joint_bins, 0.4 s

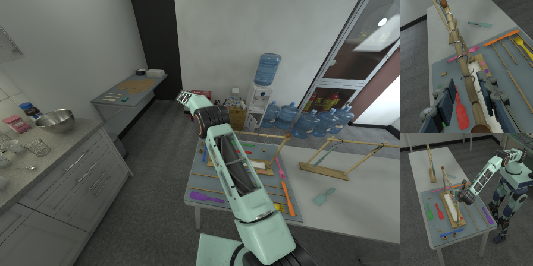R joints -30 65 0 46 -47 101 -47, 616 113 1107, 0 -83 -56, -99 8 -12, 37. Torso joints 456. Base. Camera 2 150 1599, 73 13 -67, 17 -98 0

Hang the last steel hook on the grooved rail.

126 130 128 120 128 134 125 68 128 128 128 128
